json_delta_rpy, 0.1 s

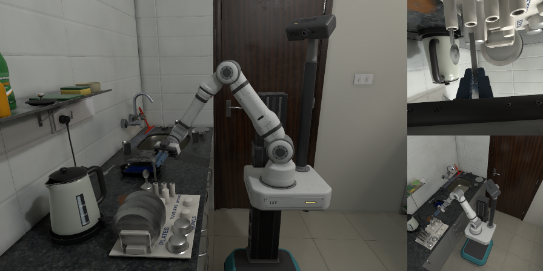R 144 -537 1001, 87 -35 -35, 38 93 1, 9. Base. Camera 1129 -304 1419, -96 -3 -29, -3 100 -2

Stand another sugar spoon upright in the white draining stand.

{"arm": {"position": {"x": 0.9, "y": -0.3, "z": -2.6}, "grip": 0.00}}
